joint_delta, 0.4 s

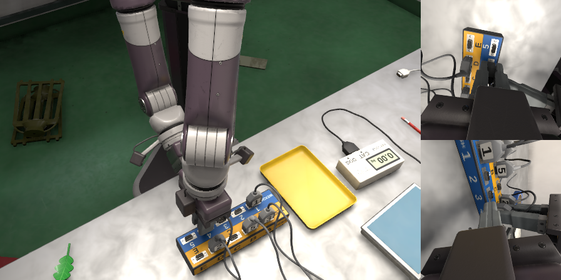R joints -47 71 42 49 -6 -42 -87, 455 255 862, 54 68 -50, 31 39 87, 0. L joints 11 57 32 65 6 24 -55, 508 268 869, 4 -3 -100, -63 -78 0, 14. Torso joints 840. Camera 800 400 1486, -60 -24 -76, -36 93 -1

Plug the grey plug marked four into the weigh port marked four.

R501504496496498505502500 L502529495479503497496486
